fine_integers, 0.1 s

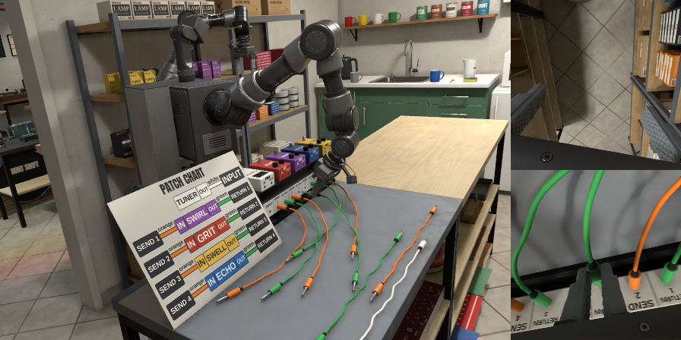R 211 -489 64, -15 51 -85, -96 -28 0, 13. L 528 285 404, 0 0 -100, 0 100 0, 110. Base. Camera -679 -1401 576, 55 77 -31, 79 -60 -9
21056,-48913,6449,-21947,16425,6286,1309,52826,28525,40423,-1,-31411,-2,11000,0,0,0

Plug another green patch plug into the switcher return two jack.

20844,-47940,6439,-22031,16475,6162,3,52797,28513,40439,0,-31414,1,11000,3,1,0
